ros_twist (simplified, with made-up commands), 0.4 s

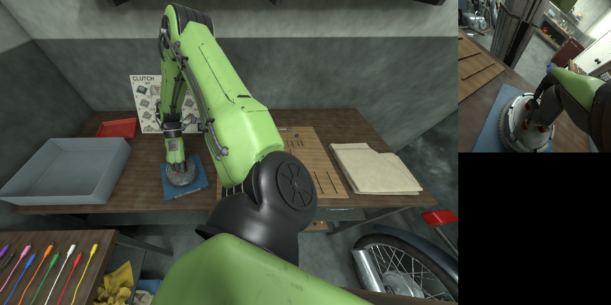R 389 -305 96, -2 4 -100, -52 85 5, 0, tips 17 35 106, 19 57 108, 7 43 74, -10 40 66. Base. Head -66 52. Camera 81 -69 634, 25 -56 -79, -91 -41 0

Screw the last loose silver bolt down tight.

twist: {linear: {x: 0.001, y: -0.001, z: 0.000}, angular: {x: 0.00, y: 0.00, z: 0.00}}
gripper: {position: 0.000}
thumb: {thumb_x: 0.002, thumb_y: 0.005, thumb_z: -0.007}
index: {index_x: 0.002, index_y: -0.013, index_z: -0.008}
middle: {middle_x: 0.000, middle_y: 0.000, middle_z: -0.008}
ring: {ring_x: 0.000, ring_y: -0.001, ring_z: -0.007}
cmd_vel: {linear: {x: 0.000, y: 0.000}, angular: {z: 0.000}}
head: {pan: 0.00, tilt: 0.00}
